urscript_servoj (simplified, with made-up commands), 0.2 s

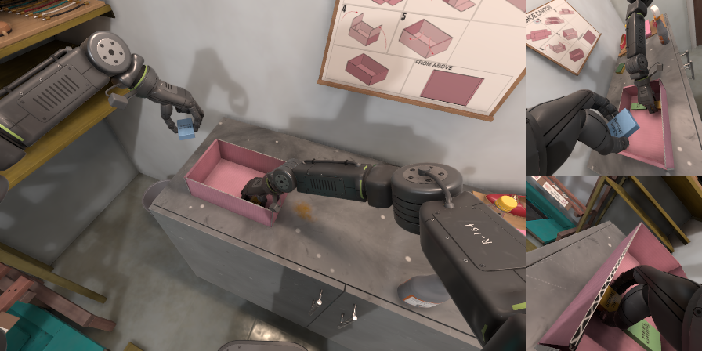R joints 68 13 -108 65 92 -25 -21, 536 40 816, 0 0 -100, 38 93 0, 31, tips 13 18 104, 20 63 105, 5 62 105, -8 36 47, -18 35 43. L joints 75 47 -67 81 103 -73 -44, 576 199 1086, 0 0 -100, -30 96 0, 31, tips 13 -16 104, 20 -60 106, 5 -60 105, -8 -35 48, -18 -35 43. Torso joints 802. Base. Head 2 51. Camera 131 3 1466, 62 2 -78, 3 -100 0
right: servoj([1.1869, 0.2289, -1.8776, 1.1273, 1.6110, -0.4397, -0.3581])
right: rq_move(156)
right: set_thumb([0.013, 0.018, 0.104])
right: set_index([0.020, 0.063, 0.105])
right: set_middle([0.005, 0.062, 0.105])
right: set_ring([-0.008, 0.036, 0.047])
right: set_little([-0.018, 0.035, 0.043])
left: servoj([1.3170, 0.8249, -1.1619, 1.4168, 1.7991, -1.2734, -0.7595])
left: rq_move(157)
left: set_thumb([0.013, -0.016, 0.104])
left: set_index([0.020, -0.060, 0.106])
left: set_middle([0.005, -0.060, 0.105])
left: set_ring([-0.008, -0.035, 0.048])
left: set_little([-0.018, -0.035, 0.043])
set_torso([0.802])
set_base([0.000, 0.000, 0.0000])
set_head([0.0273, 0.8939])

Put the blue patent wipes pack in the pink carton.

right: servoj([1.1878, 0.2259, -1.8764, 1.1241, 1.6107, -0.4409, -0.3572])
right: rq_move(202)
right: set_thumb([0.013, 0.023, 0.103])
right: set_index([0.020, 0.061, 0.105])
right: set_middle([0.005, 0.058, 0.104])
left: rq_move(204)
left: set_thumb([0.013, -0.029, 0.102])
left: set_index([0.019, -0.054, 0.104])
left: set_middle([0.005, -0.053, 0.103])
set_head([0.0278, 0.8928])
